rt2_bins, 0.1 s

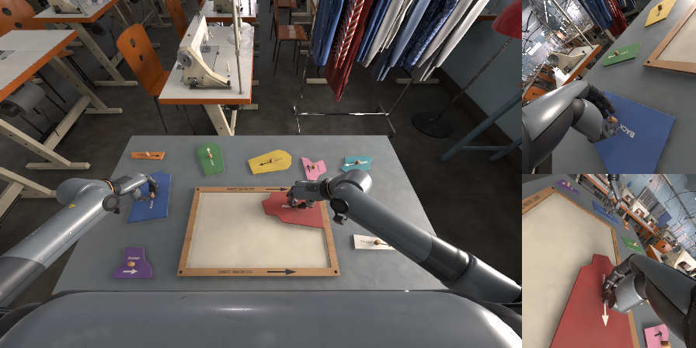R 415 -127 37, 4 6 -100, 40 92 7, 3, tips 17 38 122, 25 59 124, 6 57 123, -14 43 56. L 460 403 31, 4 -2 -100, -94 34 -5, 19, tips 17 -29 123, 25 -65 125, 6 -65 125, -13 -40 67. Base. Head 0 56. Camera 121 0 662, 56 0 -83, 0 -100 0

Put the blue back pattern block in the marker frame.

0 129 127 127 128 128 130 255 128 128 128 128 128 128 128 128 128 128 128 128 128 127 127 128 128 128 228 128 126 128 127 130 128 128 130 128 128 128 128 128 128 128 128 128
